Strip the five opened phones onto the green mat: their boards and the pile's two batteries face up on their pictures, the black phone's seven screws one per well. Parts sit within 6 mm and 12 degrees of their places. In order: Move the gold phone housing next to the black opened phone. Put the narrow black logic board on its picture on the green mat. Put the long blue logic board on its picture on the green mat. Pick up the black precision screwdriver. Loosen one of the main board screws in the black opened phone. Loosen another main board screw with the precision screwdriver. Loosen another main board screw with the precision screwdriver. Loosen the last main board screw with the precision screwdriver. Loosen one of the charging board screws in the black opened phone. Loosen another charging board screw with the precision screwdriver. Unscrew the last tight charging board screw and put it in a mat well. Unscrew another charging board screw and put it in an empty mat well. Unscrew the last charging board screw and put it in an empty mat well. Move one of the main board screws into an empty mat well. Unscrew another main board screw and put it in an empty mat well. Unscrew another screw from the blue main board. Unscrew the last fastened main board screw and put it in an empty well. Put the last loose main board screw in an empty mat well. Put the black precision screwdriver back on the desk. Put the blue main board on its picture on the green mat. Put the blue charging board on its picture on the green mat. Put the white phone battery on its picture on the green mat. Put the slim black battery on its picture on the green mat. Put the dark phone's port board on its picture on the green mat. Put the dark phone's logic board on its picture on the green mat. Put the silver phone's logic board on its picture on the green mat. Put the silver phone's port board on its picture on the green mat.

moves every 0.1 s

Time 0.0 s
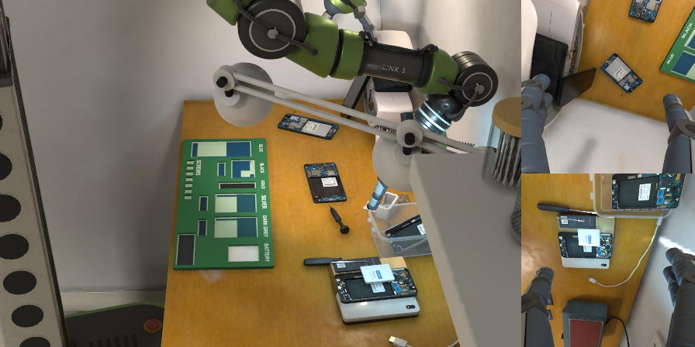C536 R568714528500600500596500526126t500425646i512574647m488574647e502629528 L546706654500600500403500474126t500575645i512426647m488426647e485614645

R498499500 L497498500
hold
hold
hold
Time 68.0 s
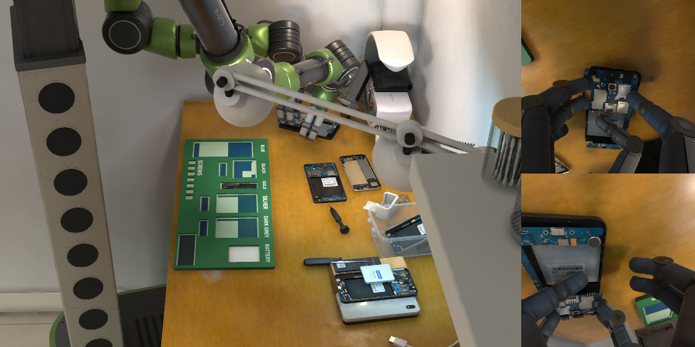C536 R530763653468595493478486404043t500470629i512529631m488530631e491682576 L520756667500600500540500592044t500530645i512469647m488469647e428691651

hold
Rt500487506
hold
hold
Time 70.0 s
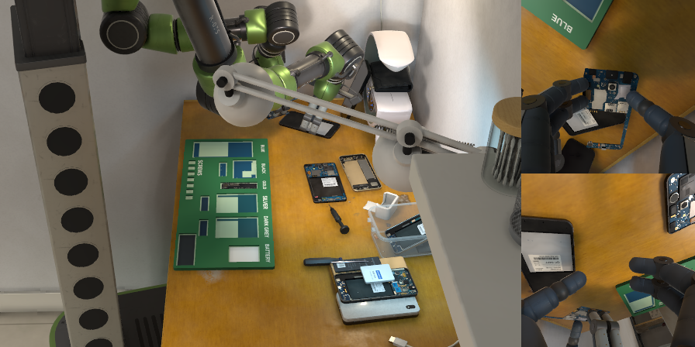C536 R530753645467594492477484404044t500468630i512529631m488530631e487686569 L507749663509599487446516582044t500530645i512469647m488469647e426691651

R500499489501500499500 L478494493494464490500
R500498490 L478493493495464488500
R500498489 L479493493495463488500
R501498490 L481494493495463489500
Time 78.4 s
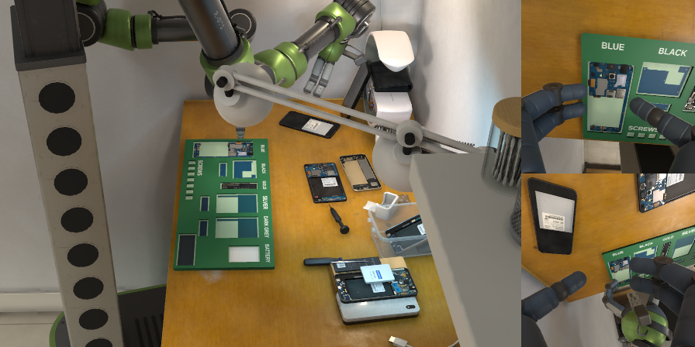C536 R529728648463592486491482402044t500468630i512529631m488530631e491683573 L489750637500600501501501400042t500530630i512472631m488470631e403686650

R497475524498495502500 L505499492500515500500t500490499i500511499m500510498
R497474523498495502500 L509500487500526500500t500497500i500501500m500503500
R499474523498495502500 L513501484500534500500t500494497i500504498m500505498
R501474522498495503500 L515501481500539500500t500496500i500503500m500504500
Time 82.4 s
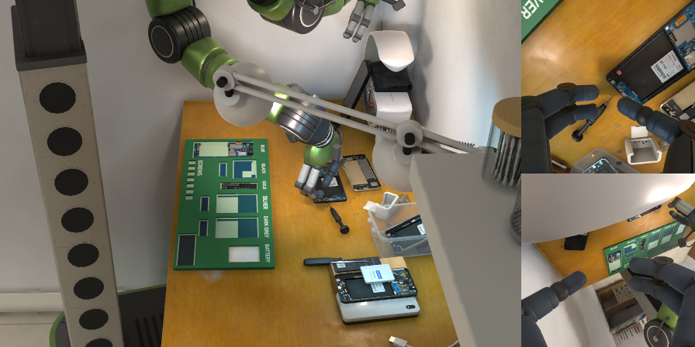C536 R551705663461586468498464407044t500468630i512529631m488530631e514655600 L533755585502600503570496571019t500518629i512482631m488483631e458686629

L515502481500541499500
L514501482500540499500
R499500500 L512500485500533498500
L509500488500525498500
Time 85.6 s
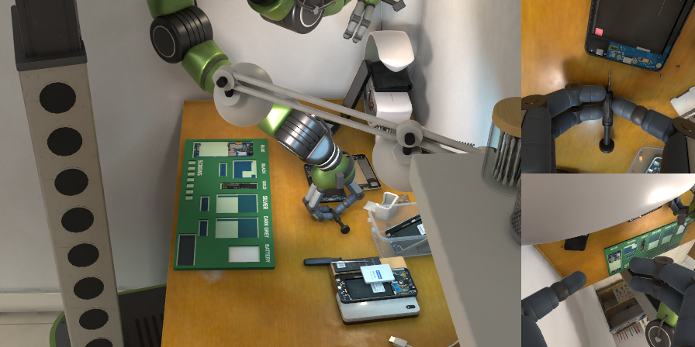C536 R551705663461586468498464407044t500468630i512529631m488530631e514655600 L539765577504600501596496527007t500513628i512489630m488489630e459685628

hold
hold
L499498500
L499495500
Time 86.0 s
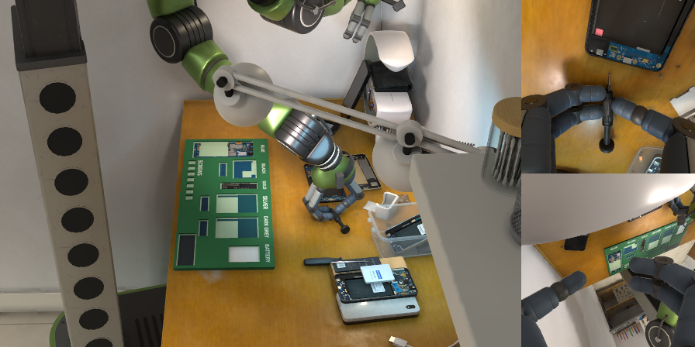C536 R551705663461586468498464407044t500468630i512529631m488530631e514655600 L538765577504600501596496527007t500512628i512489630m488489630e459685628

L499493500
L499490500
L499486500
L499482501
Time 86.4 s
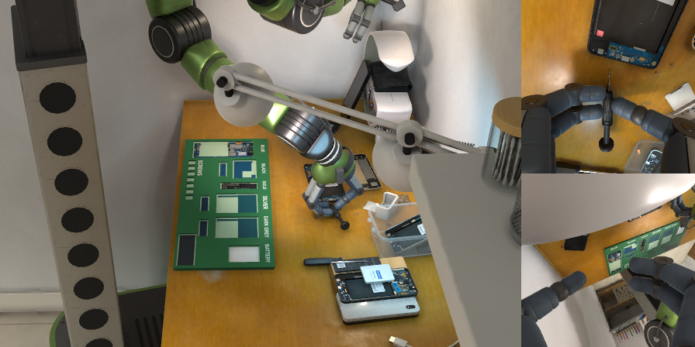C536 R551705663461586468498464407044t500468630i512529631m488530631e514655600 L538761577504600501596496527007t500512628i512489630m488489630e458686629

L500485501m500504498
hold
hold
L499499499
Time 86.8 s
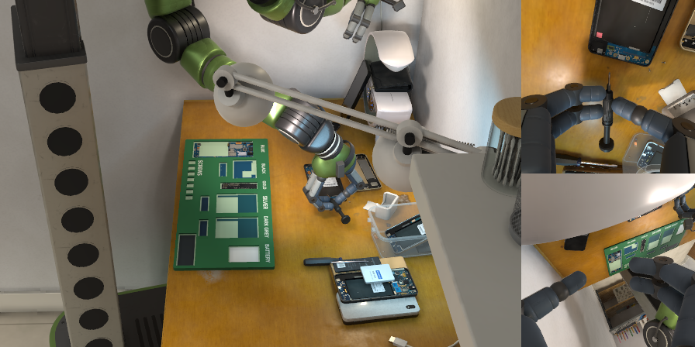C536 R551705663461586468498464407044t500468630i512529631m488530631e514655600 L539759577504600501596496527007t500512628i512489630m488489630e457686630

hold
hold
hold
Rt500504500i500497500m500496500 L498497504495496498500
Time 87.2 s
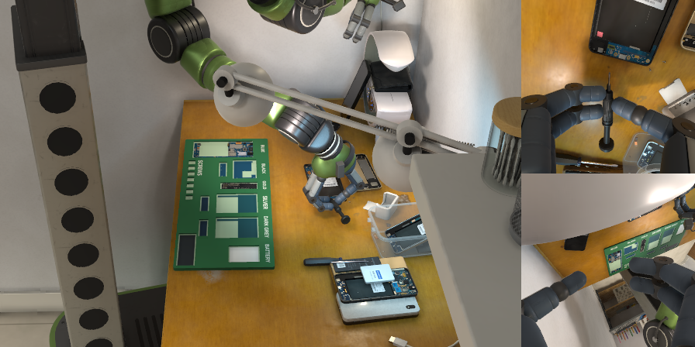C536 R551705663461586468498464407044t500469630i512529631m488530631e514655600 L538759577504600501596496527007t500512628i512489630m488489630e457686630

Rt500503499i500498500m500498500 L497494509489492496500
Rt500503500i500497500m500497500 L495491515482486492500
R498498500t500502499 L493489518477482490500
Rt500504498i500497499m500497499 L492488520475480487500
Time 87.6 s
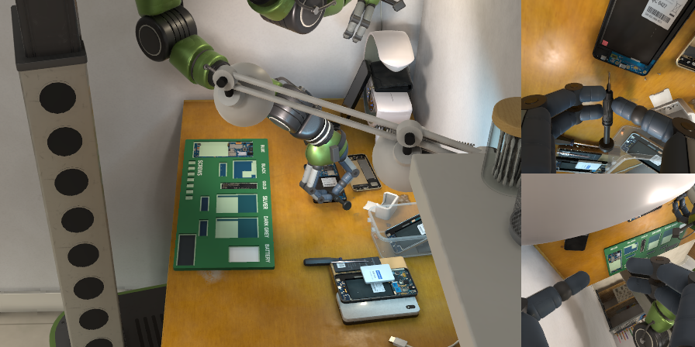C536 R551705663461586468498464407037t500472629i512526631m488527631e514655600 L537756581515597481590495544007t500512628i512489630m488489630e450689638

Rt500501500i500499500m500499500 L492487521475480486500
R499498499 L492487520477480484500
R499498498 L492488519478479483500
R499499494500501500500 L492489519479479481500
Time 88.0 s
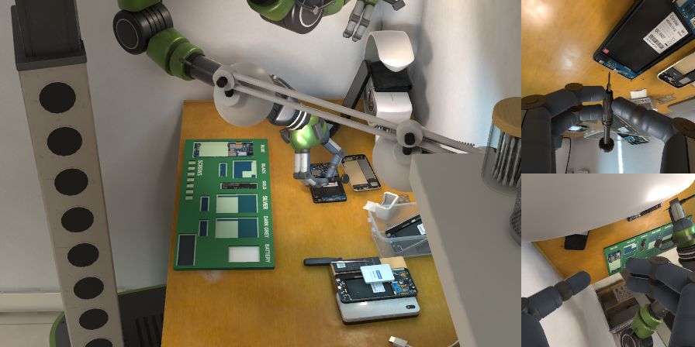C536 R551705663461586468498464407036t500473629i512526631m488526630e514655600 L535751588539584463575494565007t500512628i512489630m488489630e436692650

R498501486501502500500 L492489518479479480500
R496505469502504500500 L491489518481479478500
R494508452503506500500 L492489517482480477500
R492510439504508500500 L492490515485481478500
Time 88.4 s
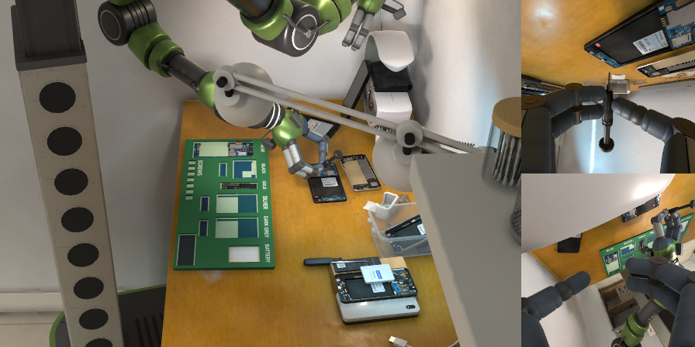C536 R550707653460587472493466406036t500473629i512526631m488526630e512663593 L533747595567562459556494583007t500512628i512489630m488489630e426691659

R491511435504509500500 L494491513487483480500
R491512434505509500500 L496493508491488486500
R491513435504509501500
R491515436504510501500 L499499501t500496499m500505497
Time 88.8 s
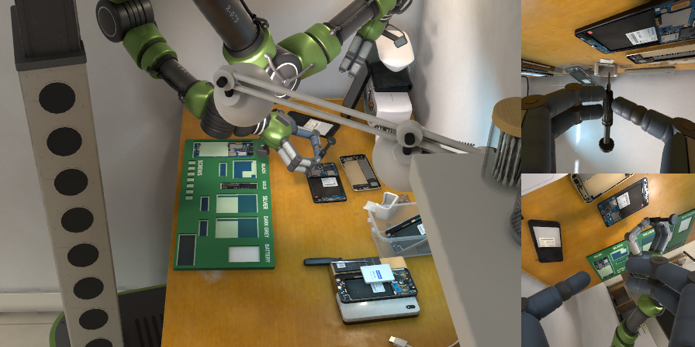C536 R547711631457588482483472406036t500473629i512526631m488526630e503678575 L533745598580547463544495590007t500512628i512489630m488489630e425690662

R490518438504511501500 L499501500500500499500
R489521439504513501500
R488523440504515501500 L499501499
R488525440503517501500
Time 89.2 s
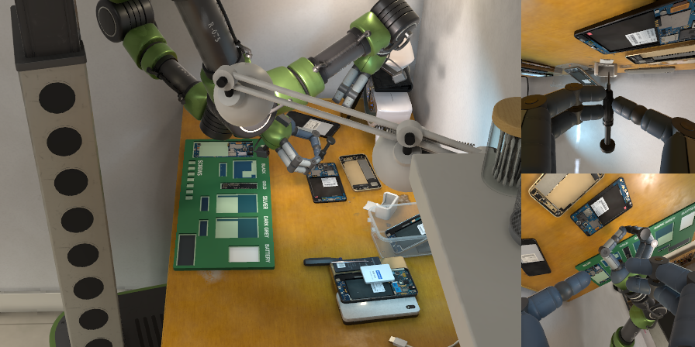C536 R543718610454589494468477408036t500473629i512526631m488526630e492686560 L533745598580547463544495590007t500513629i512489630m488489630e425690662

R488527443503518500500
R489524453502516500500 L500500500
R491519466502512500500
R494511481501507500500
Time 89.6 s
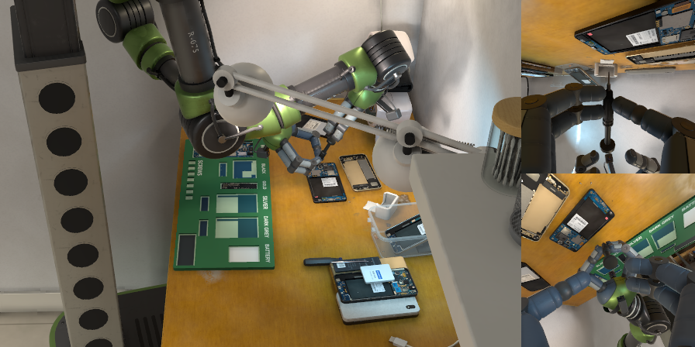C536 R540726595454589505452480414036t500473629i512526631m488526630e479690550 L533746597580547463544495590007t500513629i512489630m488489630e425691661

R497505491 L499500500
hold
L499500500
R499500500
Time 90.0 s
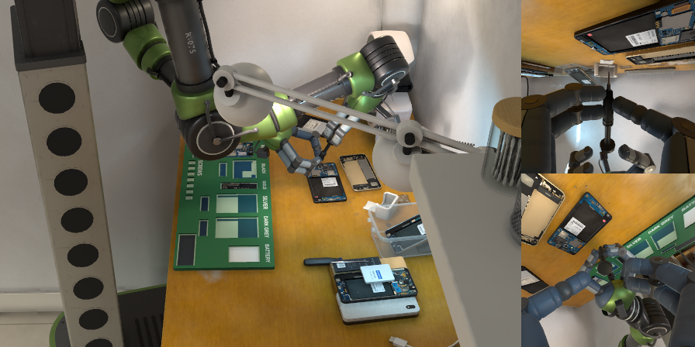C536 R540727594454589506451480415036t500473629i512526631m488526630e477691549 L533746597580547463544495590007t500513629i512489630m488489630e425691661

Lt500495497i500503499m500504498
hold
hold
R499500501
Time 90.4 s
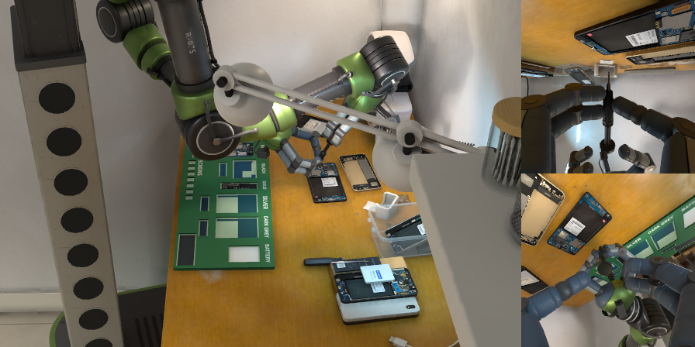C536 R540727594454589505451480415036t500473629i512526631m488526630e477691549 L533746597580547463544495590006t500512629i512489630m488489630e425691661

hold
hold
hold
R496506501
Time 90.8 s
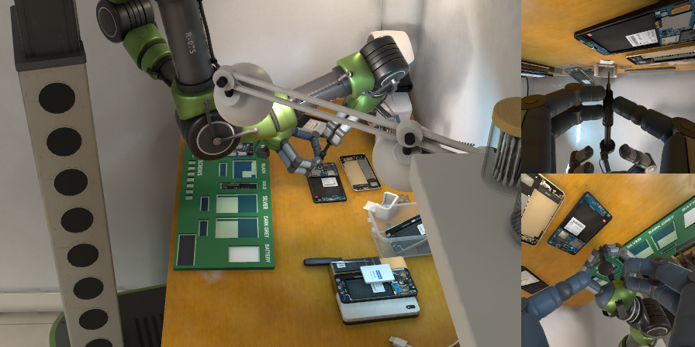C536 R540727594454589505451480415036t500473629i512526631m488526630e477691549 L533746597580547463544495590006t500512629i512489630m488489630e425691661

R493513503
R490518504
R490520504
R490519504
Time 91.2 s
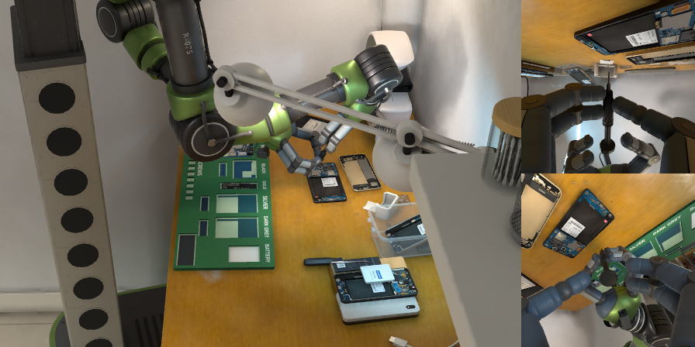C536 R537733596454589505451479415036t500473629i512526631m488526630e474691548 L533746597580547463544495590006t500512629i512489630m488489630e425691661

R491520504
R492518505
R494517507
R495515508
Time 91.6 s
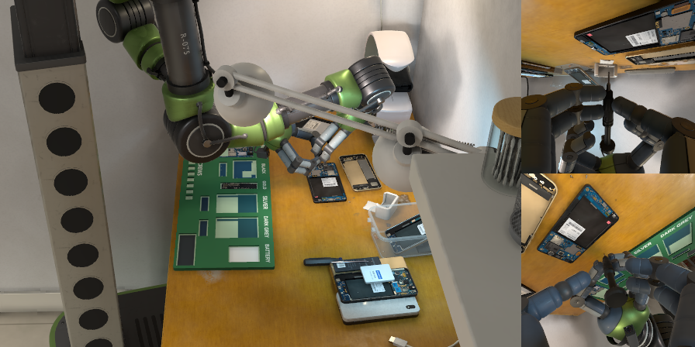C536 R535739598454588505451479415036t500473629i512526631m488526630e472691548 L533746597580547463544495590006t500512629i512489630m488489630e425691661

R496514508
R497510505
hold
R499501501
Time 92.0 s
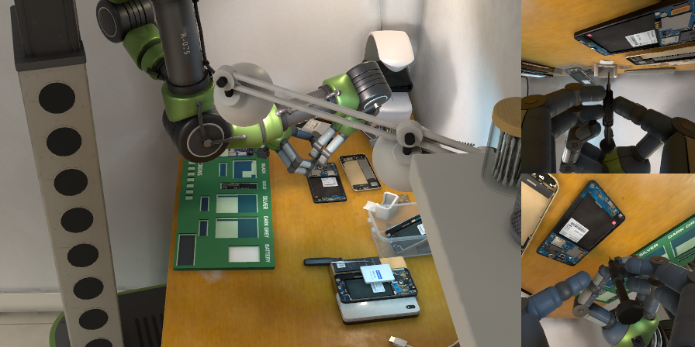C536 R534743599454588505451479415036t500473629i512526631m488526630e472691548 L533746597580547463544495590006t500512629i512489630m488489630e425691661

hold
Lt500495497m500503499
hold
Rt500505500i500495500m500495500
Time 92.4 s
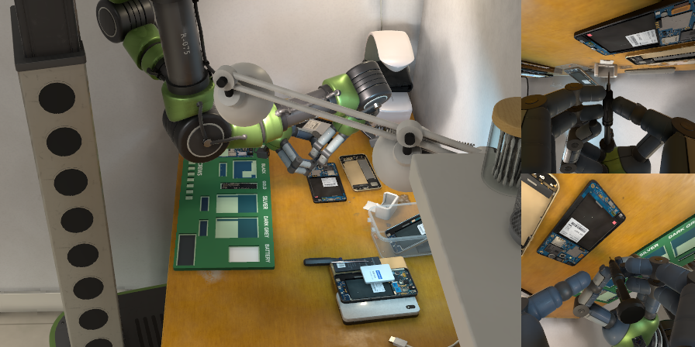C536 R534743599454589505451480415036t500473629i512526631m488526630e472691548 L533746597580547463544495590006t500512629i512489630m488489630e425691661

hold
Rt500505500i500495500m500495500
Rt500505500i500495500m500495500
Rt500505500i500495500m500495500
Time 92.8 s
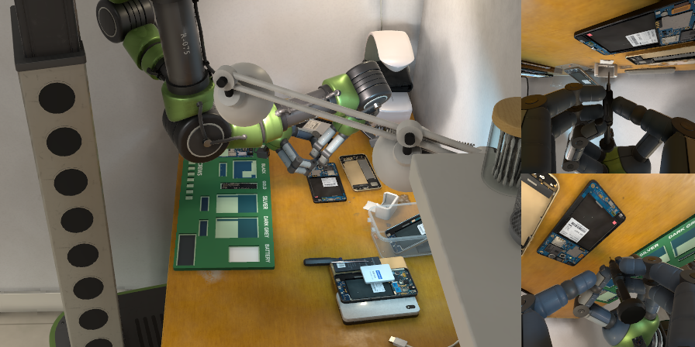C536 R534743599454589505451480415023t500480629i512519631m488520630e472691548 L533746597580547463544495590006t500512629i512489630m488489630e425691661

Rt500505500i500495500m500495500
Rt500505500i500495500m500495500
Rt500505500i500495500m500495500
Rt500505500i500495500m500501500
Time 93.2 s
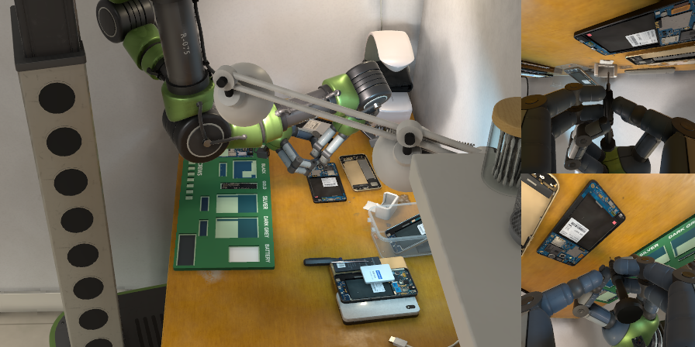C536 R534743599454589505451480415011t500486629i512513631m488516631e472691548 L533746597580547463544495590006t500512629i512489630m488489630e425691661

Rt500505500i500495500
Rt500505500i500495500
Rt500505500i500495500
Rt500505500i500494500
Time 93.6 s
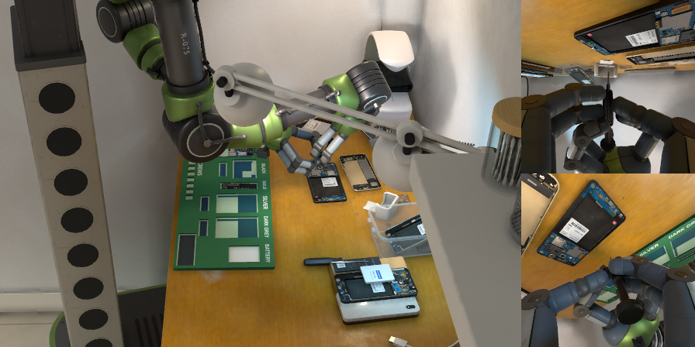C536 R534743599454589505451480415004t500492629i512509631m488518631e472691548 L533746597580547463544495590006t500512629i512489630m488489631e425691661

Rt500500499i500499499m500499500
Rt500501498i500499498m500497499
Rt500503497i500498497m500496498
Rt500505497i500496498m500495498
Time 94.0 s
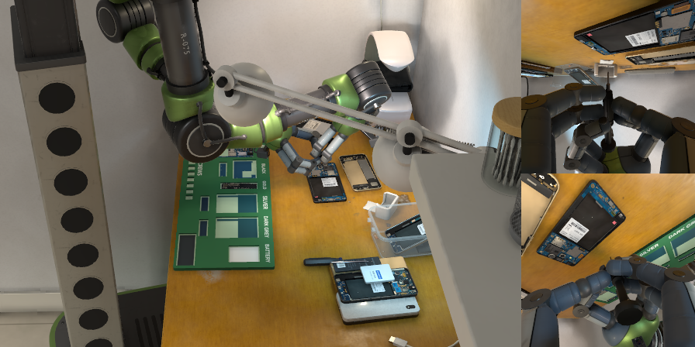C536 R534743599454589505451480415000t500495627i512507629m488516630e472691548 L533746597580547463544495590006t500512629i512489630m488489631e425691661

Ri500497498
Ri500496498m500495498
Rt500503499i500497499
hold
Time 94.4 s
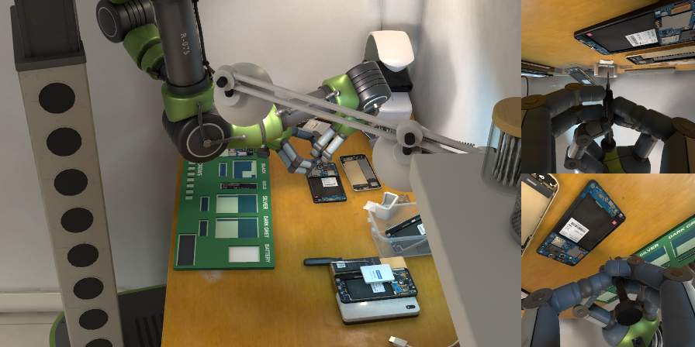C536 R534743599454589505451480415000t500496627i512505629m488515630e472691548 L533746597580547463544495590006t500512629i512489630m488489631e425691661

Rt500501500i500499500m500497499
Rm500496499
Rt500502499
Ri500498499 Lt500498499i500502499m500502499
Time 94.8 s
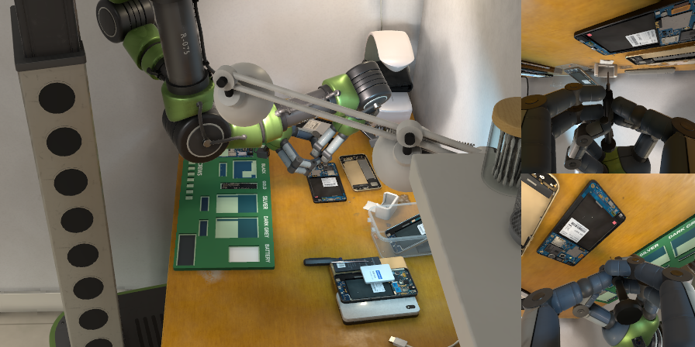C536 R534743599454589505451480415000t500496627i512505630m488515630e472691548 L533746597580547463544495590006t500512629i512489630m488489631e425691661

Lt500499500i500501500m500501500
Lt500501500i500498500m500498500
Lt500503500i500497500m500497500
Lt500504500i500496500m500496500
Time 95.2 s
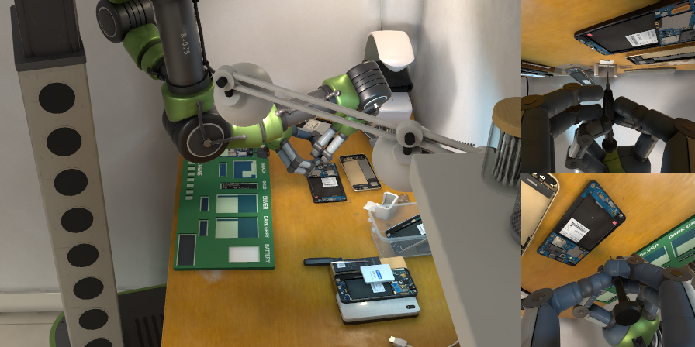C536 R534743599454589505451480415000t500496627i512505629m488515630e472691548 L533746597580547463544495590011t500515629i512487630m488487631e425691661

Lt500506500i500494500m500493500
hold
hold
hold
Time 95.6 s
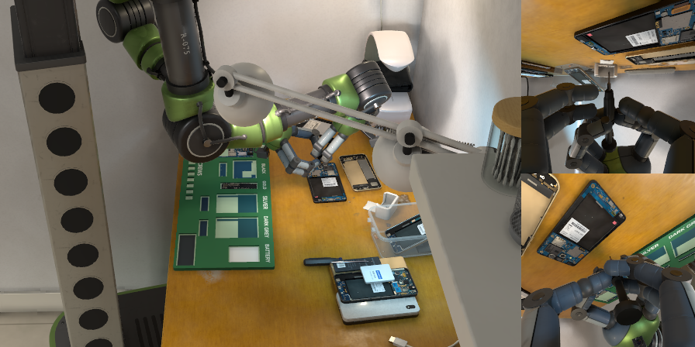C536 R534743599454589505451480415000t500496627i512505629m488515630e472691548 L533746597580547463544495590022t500520629i512482630m488481631e425691661

hold
hold
hold
R499498500 L499498500
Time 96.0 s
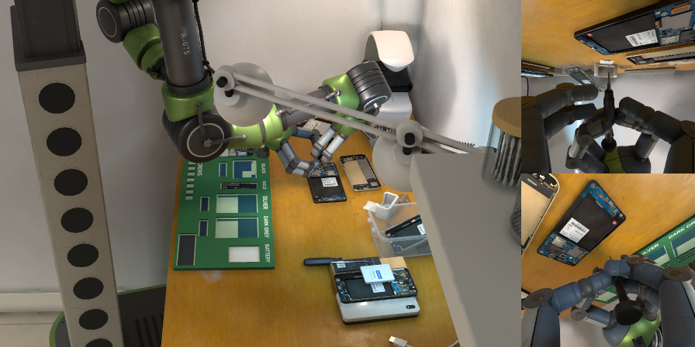C536 R534743599454589505451480415000t500496627i512505629m488515630e472691548 L533746597580547463544495590022t500520629i512481631m488481631e425691661

R499492500e501493500 L499493500e500493500
R499484500e501485500 L499485500e500485500
R499475500e501477500 L499475500e500477500
R499469500e501474500 L499469500e499474501
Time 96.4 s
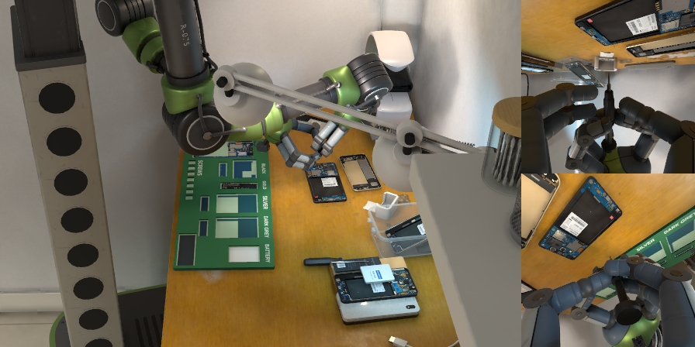C536 R534737599454589505451480415000t500496627i512505629m488515630e472687548 L533740597580547463544495590022t500520629i512481631m488481631e425687661

R499468499e501473500 L499468500e499473501
R499470499e501473500 L499471500e500473500
R499472499e501473500 L499472500e500473500
R499472500e501473501 L499472500e500473500
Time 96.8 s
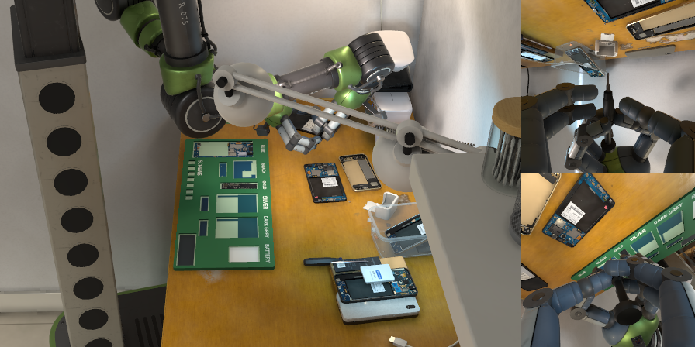C536 R534727599454589505451480415000t500496627i512505629m488515630e472678548 L533730598580547463544495590022t500520629i512481631m488481631e425677662

R499472500e501473501 L499472499e500473500
R499474500e501473501 L499473500e501473499
R499474500e501473500 L499473499e501473499
R499476500e501473500 L500475500e501473499
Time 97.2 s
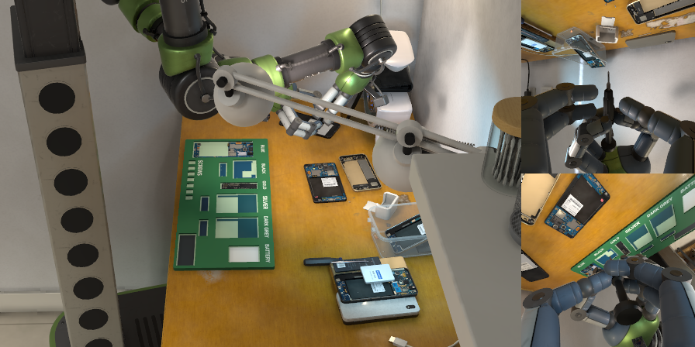C536 R534718599454589505451480415000t500496627i512505629m488515630e472669548 L533721597580547463544495590022t500520629i512481631m488481631e425668662

R499480500e501475500 L500481500e502475498
L499489500
hold
hold
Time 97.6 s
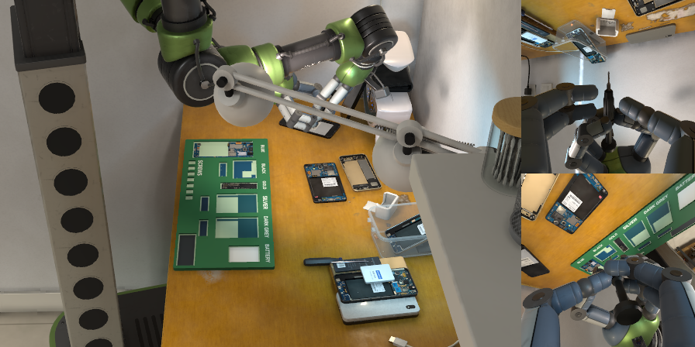C536 R534714599454589505451480415000t500496627i512505629m488515630e472663548 L533717597580547463544495590022t500520629i512481631m488481631e425662661

hold
hold
Rt500504498m500495498 L494496503
Rt500509494i500494497m500491496 L488493505
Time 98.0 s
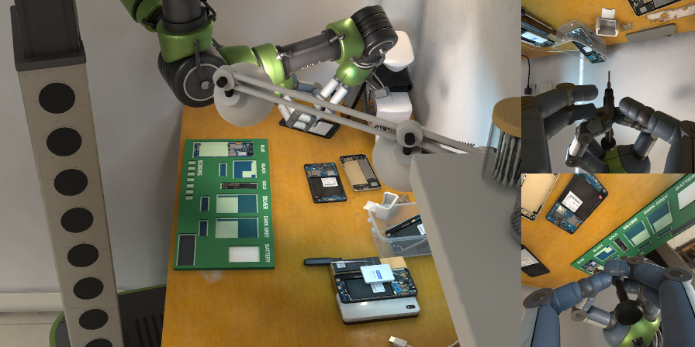C536 R534714599454589505451480415000t500496627i512504629m488515630e472663548 L532717598580547463544495590022t500520629i512481631m488481631e425662662

Rt500513490i500490495m500487493 L481489508
R499499500499500500500t500511491i500490494 L478488509501501501500
Rt500511492 L480494510506509506500
Rt500510493i500491495m500487494 L484502508511519513500
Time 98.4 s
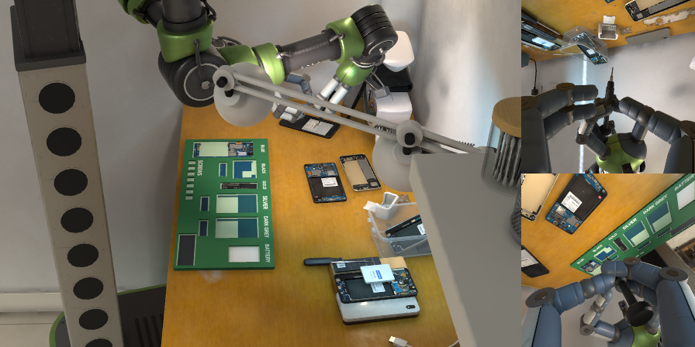C536 R534714599454589505451479415000t500499625i512502628m488514630e472663548 L525714601577551461549494587022t500520629i512481631m488481631e420660668

L487509507517528517500
R499498500 L487511506521532518500
Rt500511493 L486512506525535516500
Rm500487493 L485513505530538514500
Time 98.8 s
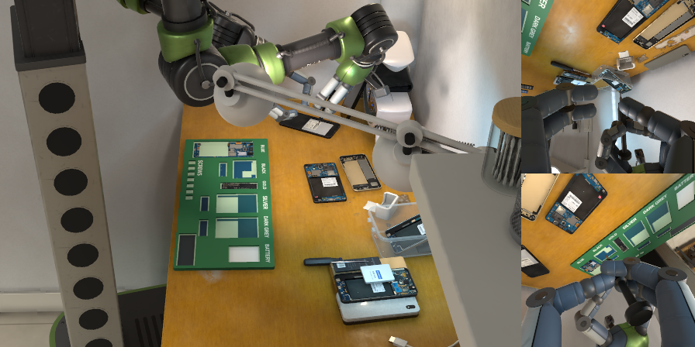C536 R534714599454589505451479415000t500499626i512501629m488513630e472663548 L520719603547575454579489561022t500520629i512481631m488481631e413659668

L484515505534541511500
R499498499 L482517505538544507500
L481518505540546502500
L481520505542547496500
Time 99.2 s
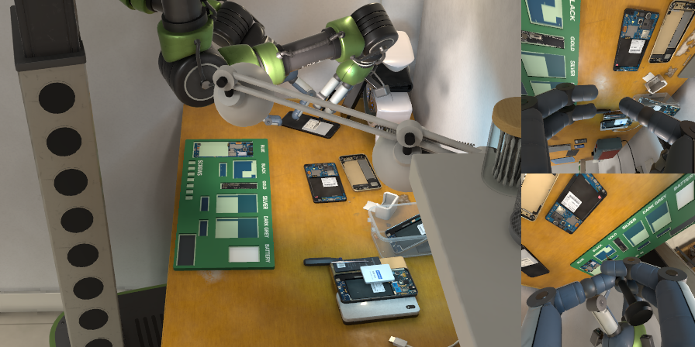C536 R534714599454589505451479415000t500499626i512501629m488514630e472663548 L514725605521594475598480507022t500520629i512481631m488481631e414660665

R499498500 L482521504542546491500
L486526502545542491500
L490532501548534492500
L498539498552524494500
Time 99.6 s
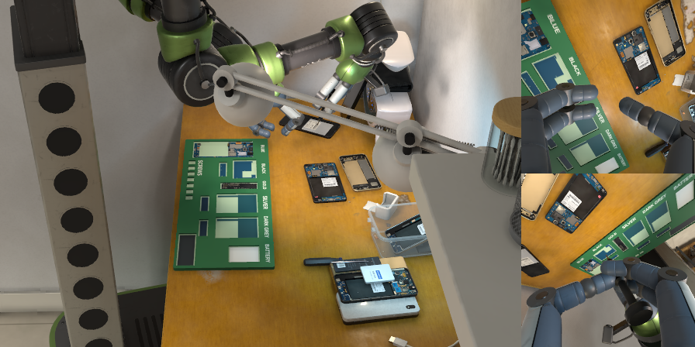C536 R534713599454589505451479415000t500499626i512501629m488514630e472663548 L510735607528595516586483452022t500520629i512481631m488481631e419661666

R500499499 L505542496554515495500
L508535495547509496500
R499500500 L507525495535505496500
R496511509498499496500 L503514498520502497500
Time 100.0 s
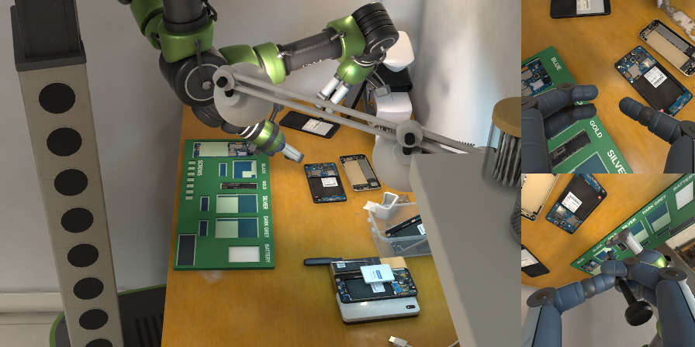C536 R534713599454589505451479415000t500499626i512501629m488514630e472663548 L513746606536573557579508440022t500520629i512481631m488481631e435663650

R492526520495497492500 L501507499
R489539528492496489500 L499503501
R489544532491495487500t500512491i500490493m500486492 L499501501500500500500
R489545532491495487500t500514489i500489492m500484491 L499502501
